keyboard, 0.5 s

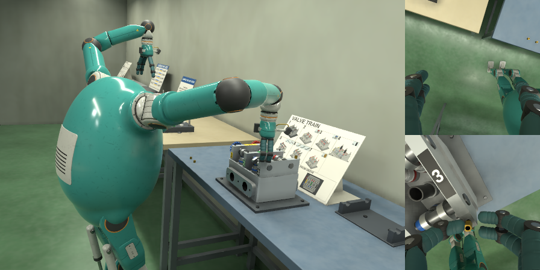R 243 366 1157, 0 100 1, -6 1 -100, 17, tips 0 -18 131, 12 15 131, -12 15 131. L -288 145 1840, 0 100 0, 61 0 -79, 126, tips 0 75 145, 12 -74 147, -12 -74 147. Base. Camera 1400, 2 24 97, 100 -7 0

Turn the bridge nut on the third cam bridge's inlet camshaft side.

R> d7 w25 x2
